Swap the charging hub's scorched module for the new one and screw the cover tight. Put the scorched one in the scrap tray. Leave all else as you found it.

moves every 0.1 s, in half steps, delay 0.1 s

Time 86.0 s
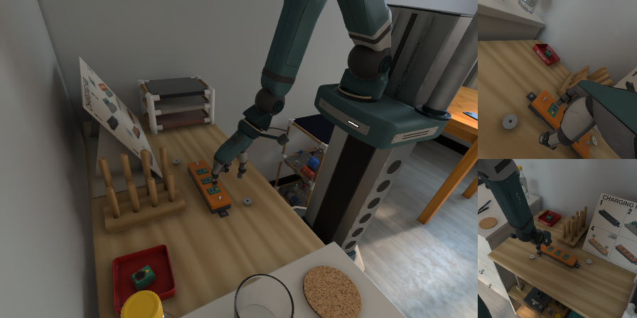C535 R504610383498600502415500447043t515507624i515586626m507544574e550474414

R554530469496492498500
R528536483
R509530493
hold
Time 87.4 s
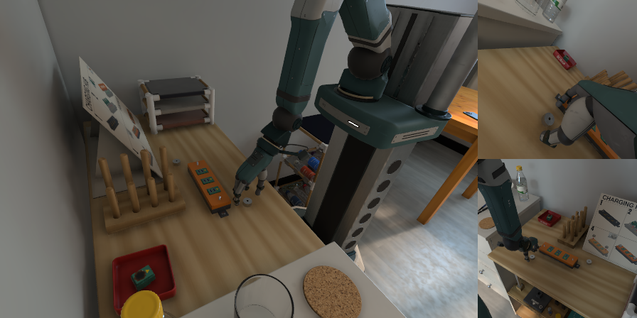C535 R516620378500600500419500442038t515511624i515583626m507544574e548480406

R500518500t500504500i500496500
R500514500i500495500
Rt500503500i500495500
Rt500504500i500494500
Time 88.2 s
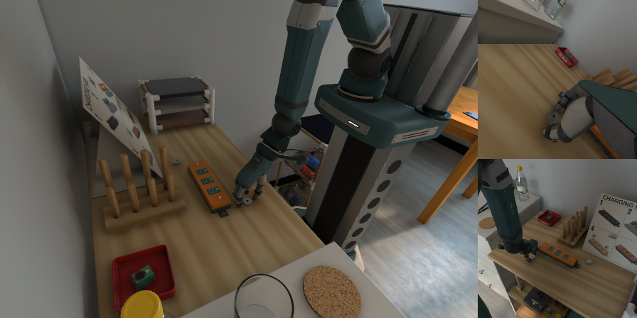C535 R516623378500600499419500442023t515519624i515571626m507544574e546483404

Rt500504500i500493500
Rt500504500i500493499
Rt500504500i500493499
Rt500504500i501494500
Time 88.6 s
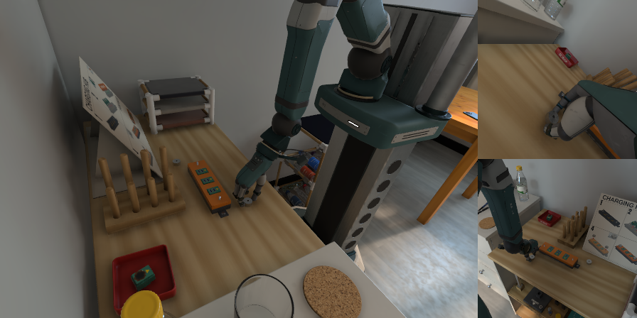C535 R516623378500600499419500442015t515524624i515563625m507544574e546483404

Rt500504500
Rt500502499i500498499
R500498500t501507498i501494497m500500498
R500494500t501512497i502489496m500500497
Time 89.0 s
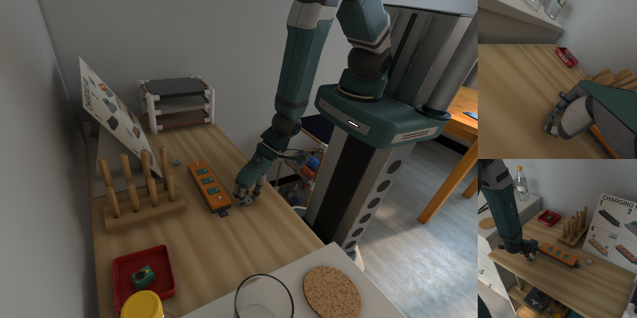C535 R516623378500600500419500442012t515525624i516561625m507544574e546483404

R500480500t501513497i502489496m500500497
R500468500i502488496m500500497
R494456497m500500497
R482448496m500500497
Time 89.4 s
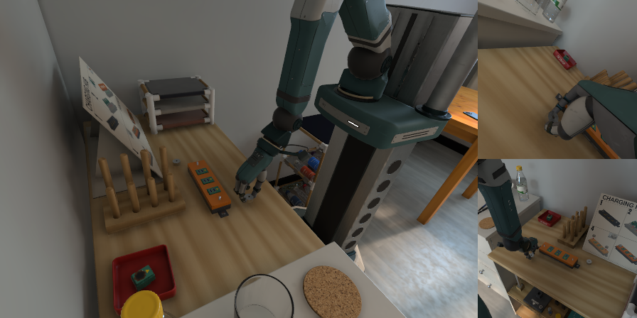C535 R516618378500600500419500442010t515527624i516560625m507544570e548480406

R457452491500504500500m500500497
R425468484500508500500
R412484481500508500500m500500497
R417490483500506500500
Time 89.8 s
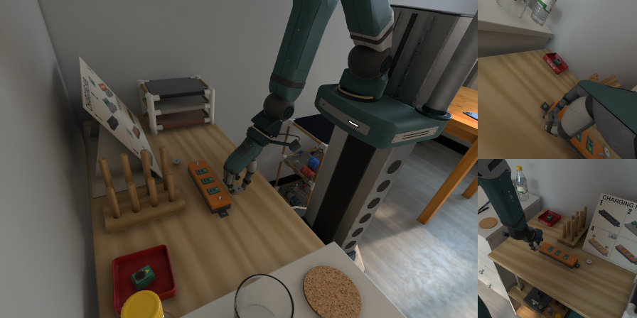C535 R505610375500600500417500445010t515527624i516560625m507544567e552474410

R445498490500504500500m500500497
R474508497
R492512501
hold
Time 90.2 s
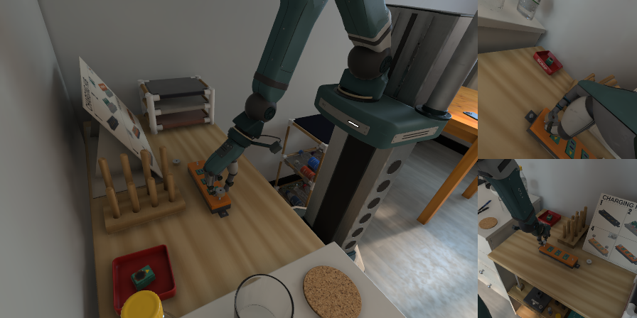C535 R496611373500600500415500447010t515527624i516560625m507544564e548477410

R500502500
hold
hold
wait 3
R500502500502498500500
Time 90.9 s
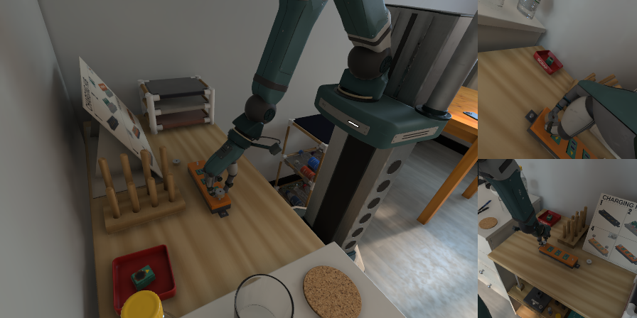C535 R496611373500600500415500447010t515527624i516560625m507544563e548478410

R500506500
R500510500502498500500
R498510500
R500512500
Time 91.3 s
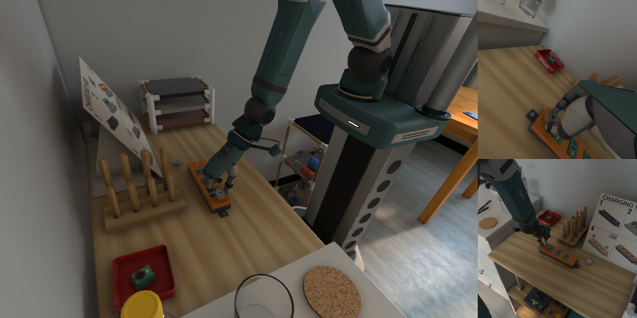C535 R496613373500600501416500445010t515527624i516560625m507544563e547479410

R500512500
R500508500
hold
hold
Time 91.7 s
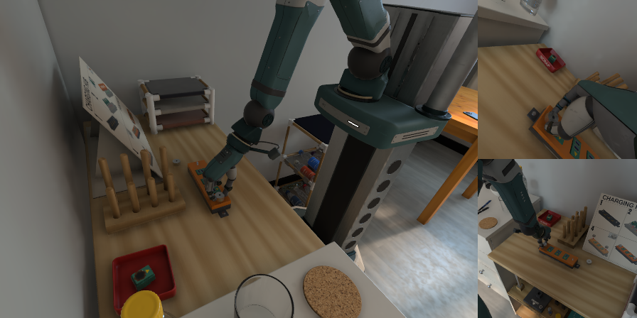C535 R496615373500600501416500445010t515527624i516560625m507544563e546480409

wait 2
Rt501506499i500494499
Rt500501500i500499500
Rt500498500i500502500
Rt500496500i500504500
Rt500490500i500513500m500500502
Rt500482500i500522500m500497504
Rt500487500m500499507
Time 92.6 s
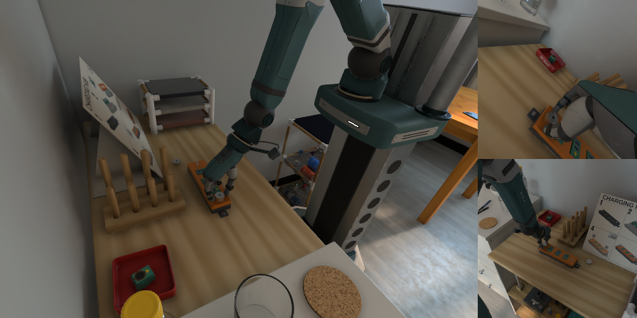C535 R496615373500600501416500445023t515519624i516570625m507544565e546480409

Rt500493500i500510500m499500506
Ri499503500m499501506
hold
hold
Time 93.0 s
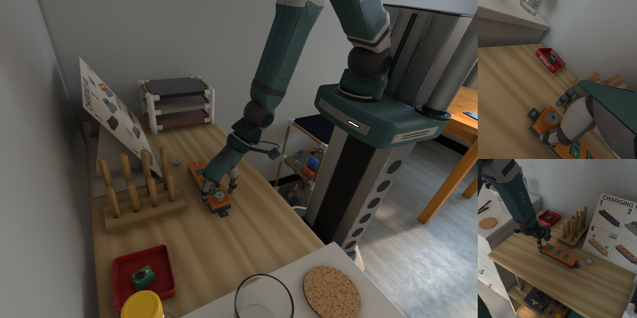C535 R496615373500600501416500445040t515509624i515584625m506543572e546480409

hold
Rm500500501
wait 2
R521504526495504508500
R541506551491508511500
R547504553491508509500
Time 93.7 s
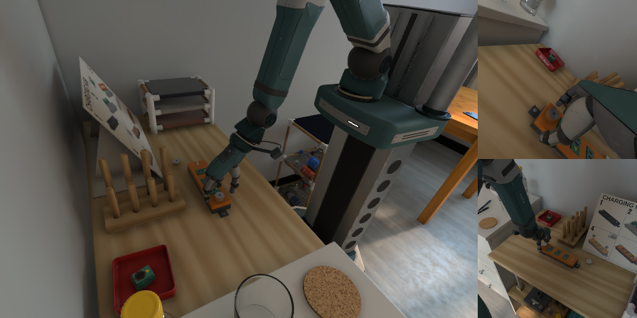C535 R498615376497600499415497447040t515509624i515584625m506543574e546480409

R538502538
R536502520500500500500
R540500502500496500500i501495500
R532500483500492500500i502496500
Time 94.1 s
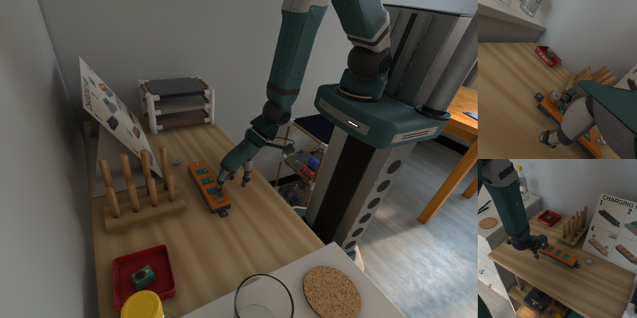C535 R506615383494600496414493449040t515509624i514585625m506543574e546479411

R518502468502490500500i501498500
R494502463502492500500i500501500
R477500467500496500500
R466500480500502500500
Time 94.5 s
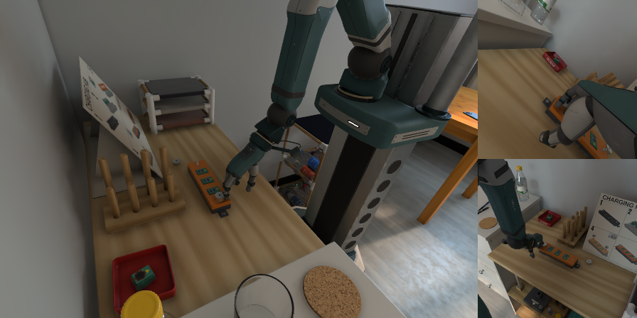C535 R508616377494600496417493444038t515509624i516580625m506543574e548479408

R460500496500506500500i499508500
R464500516500508500500i498510500
R474500535500510500500i496512500
R495500548500510500500i495506499
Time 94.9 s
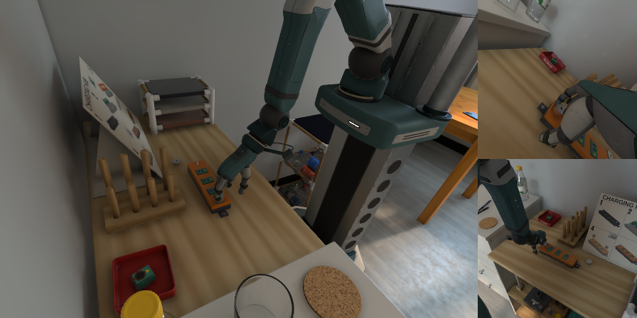C535 R502615376494600496416493446041t515509624i518587626m506543574e547480408

R519500544i496499500
R534500524500502500500i498496500
R538500504500496500500i500494501
R528500483500492500500i501495500
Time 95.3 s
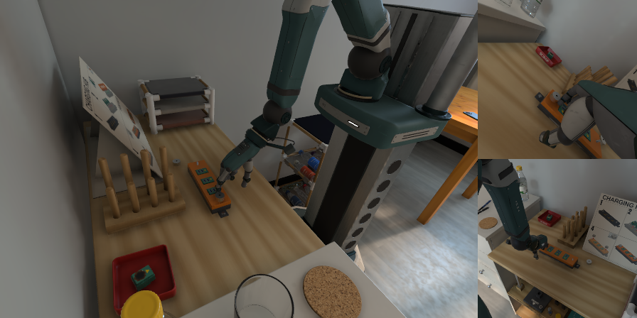C535 R506615383494600496414493449042t515509624i512589625m506543574e546479411

R517500470500490500500i502496500
R496500463i502499500
R478500465500496500500
R466500480500500500500i501504501
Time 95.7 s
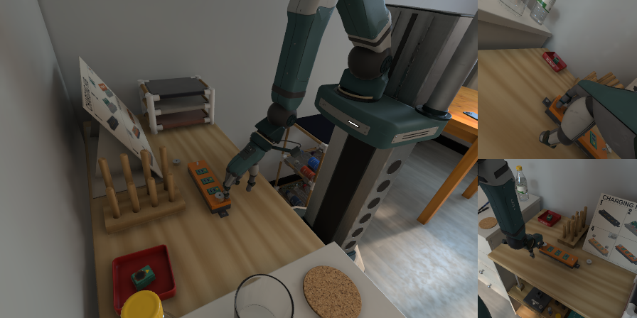C535 R508615377494600496417493445037t515509624i515579625m506543574e548479409

R458502496500504500500i500508501
R464502516500508500500i499512500
R474502535500510500500i496516500
R489502549500510500500i494517499
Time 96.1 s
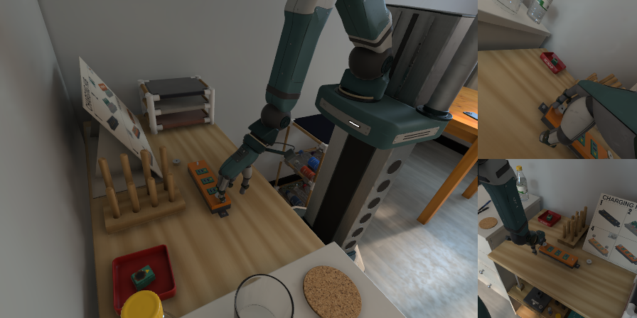C535 R504615375494600496417493445036t515509624i521578626m506543574e547480408

R507502551500510498500i492506499
R531500531500504498500i496497500
R540500506500498500500i498494500
R530502485500492500500i500492500
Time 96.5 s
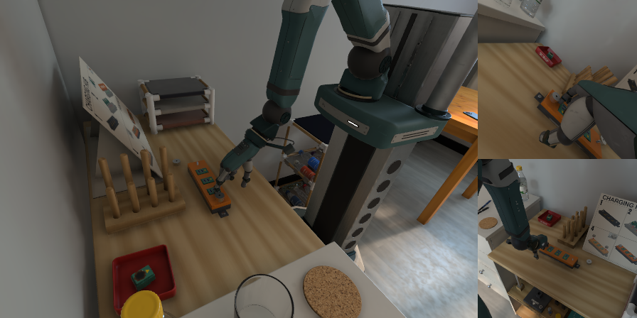C535 R506615383494600496414493449045t515509624i512594624m506543574e546479411

R518500468500490500500i502491501
R501500456500490500500i502494501
R480500460
R466502478500500500500i502503500
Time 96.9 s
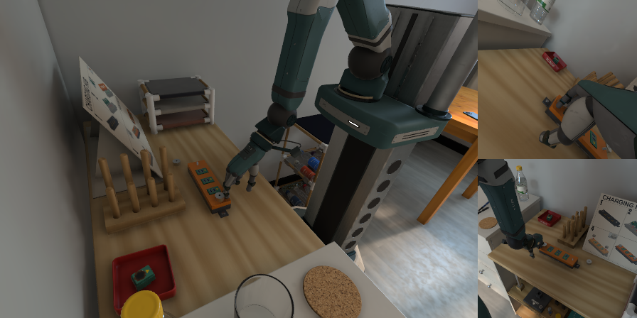C535 R508615377494600496417493445037t515509624i514579625m506543574e548479409

R458502496500504500500i501507500
R462502516500508500500i499512500
R472502535500510500500i498515501
R489500549500510500500i494519500
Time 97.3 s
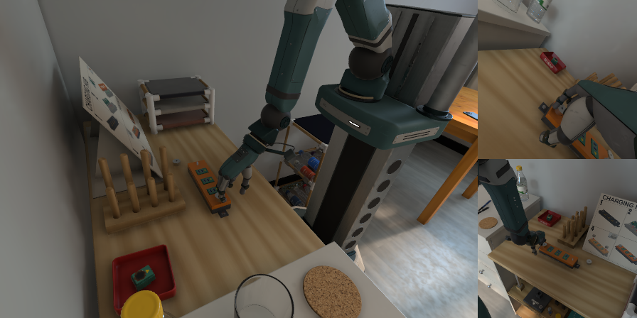C535 R504615375494600496416493446034t515509624i522572625m506543574e547480408

R500502552i490519500
R508502543500506500500i487517498
R513502530500504500500i484511498
R509500511498500500500i482504498
